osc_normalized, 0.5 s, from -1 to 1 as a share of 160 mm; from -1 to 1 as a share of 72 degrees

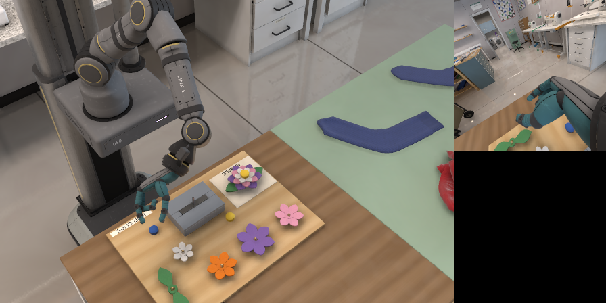R 546 -145 171, 71 -52 -48, -67 -71 -22, 20, tips 13 17 104, 13 61 105, 5 36 63. Base. Camera 1143 -400 1083, -53 42 -74, 63 78 -1

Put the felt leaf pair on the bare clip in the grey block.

[0.175, -0.156, -0.160, -0.064, 0.171, 0.448, 0.51, 0.000, 0.000, 0.000, 0.000, 0.000, 0.000, 0.000, 0.000, 0.000, 0.000, 0.000, 0.000]
